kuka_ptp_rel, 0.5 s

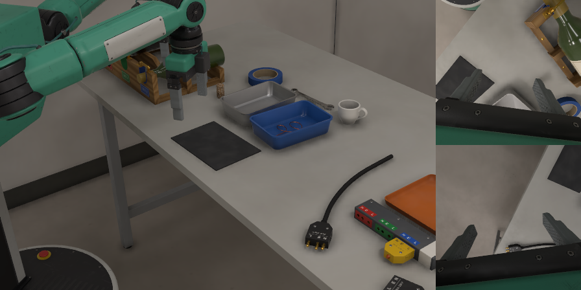R joints 110 12 -92 72 -72 98 -119, 640 -2 278, 0 0 -100, 0 100 0, 110. L joints -2 98 16 130 104 -95 46, 383 415 186, 1 1 -100, -6 100 0, 85. Torso joints 536. Camera 1190 -1077 882, -36 78 -51, 92 39 -5

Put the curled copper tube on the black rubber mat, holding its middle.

R: PTP_REL {A1 0.05, A2 -0.14, A3 0.01, A4 -0.10, A5 0.00, A6 0.04, A7 0.05}
L: PTP_REL {A1 -22.17, A2 20.34, A3 8.02, A4 -14.79, A5 4.60, A6 20.73, A7 1.79}
L: GRIP(51.1)
